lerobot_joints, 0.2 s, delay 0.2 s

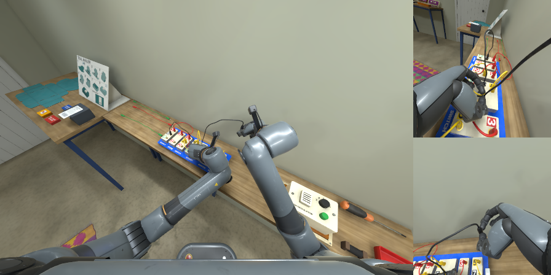R joints 5 15 -24 137 -9 -92 97, 519 -140 230, 47 55 -70, 64 -75 -16, 0, tips 17 36 107, 25 57 109, 6 45 64, -14 43 57. L joints 15 3 -49 93 -37 -94 148, 560 30 72, 69 -21 -70, -16 -98 14, 0, tips 17 -33 109, 24 -53 110, 6 -44 66, -13 -41 58. Torso joints 719. Base. Head 0 48. Camera 128 0 622, 67 0 -74, 0 -100 0
{"right_j1.pos": 5.2, "right_j2.pos": 15.1, "right_j3.pos": -24.3, "right_j4.pos": 137.3, "right_j5.pos": -8.6, "right_j6.pos": -92.3, "right_j7.pos": 96.7, "right_grip.pos": 0, "right_thumb_x.pos": 17.1, "right_thumb_y.pos": 35.9, "right_thumb_z.pos": 107.4, "right_index_x.pos": 24.8, "right_index_y.pos": 56.9, "right_index_z.pos": 109.3, "right_middle_x.pos": 5.6, "right_middle_y.pos": 45.3, "right_middle_z.pos": 63.6, "right_ring_x.pos": -13.6, "right_ring_y.pos": 42.8, "right_ring_z.pos": 56.6, "left_j1.pos": 15.4, "left_j2.pos": 3.2, "left_j3.pos": -48.8, "left_j4.pos": 92.6, "left_j5.pos": -36.5, "left_j6.pos": -94.2, "left_j7.pos": 147.7, "left_grip.pos": 0, "left_thumb_x.pos": 16.7, "left_thumb_y.pos": -32.7, "left_thumb_z.pos": 108.5, "left_index_x.pos": 24.4, "left_index_y.pos": -53.1, "left_index_z.pos": 109.9, "left_middle_x.pos": 5.6, "left_middle_y.pos": -44.1, "left_middle_z.pos": 66.2, "left_ring_x.pos": -13.3, "left_ring_y.pos": -40.8, "left_ring_z.pos": 58.1, "t1.pos": 718.7, "forward.pos": 0.0, "left.pos": 0.0, "turn_left.pos": 0.0, "pan.pos": -0.1, "tilt.pos": 47.9}

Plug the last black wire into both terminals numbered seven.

{"right_j1.pos": 5.3, "right_j2.pos": 15.1, "right_j3.pos": -24.1, "right_j4.pos": 137.1, "right_j5.pos": -8.4, "right_j6.pos": -92.3, "right_j7.pos": 96.7, "right_grip.pos": 0, "right_thumb_x.pos": 19.7, "right_thumb_y.pos": 47.2, "right_thumb_z.pos": 102.1, "right_index_x.pos": 23.9, "right_index_y.pos": 44.3, "right_index_z.pos": 101.4, "right_middle_x.pos": 5.6, "right_middle_y.pos": 45.3, "right_middle_z.pos": 63.6, "right_ring_x.pos": -13.3, "right_ring_y.pos": 42.0, "right_ring_z.pos": 56.2, "left_j1.pos": 15.4, "left_j2.pos": 3.2, "left_j3.pos": -48.9, "left_j4.pos": 91.0, "left_j5.pos": -36.4, "left_j6.pos": -93.1, "left_j7.pos": 148.5, "left_grip.pos": 0, "left_thumb_x.pos": 18.9, "left_thumb_y.pos": -45.5, "left_thumb_z.pos": 102.3, "left_index_x.pos": 23.4, "left_index_y.pos": -41.4, "left_index_z.pos": 102.3, "left_middle_x.pos": 5.6, "left_middle_y.pos": -44.6, "left_middle_z.pos": 63.8, "left_ring_x.pos": -13.2, "left_ring_y.pos": -41.1, "left_ring_z.pos": 57.1, "t1.pos": 718.3, "forward.pos": 0.0, "left.pos": 0.0, "turn_left.pos": 0.0, "pan.pos": -0.1, "tilt.pos": 47.9}
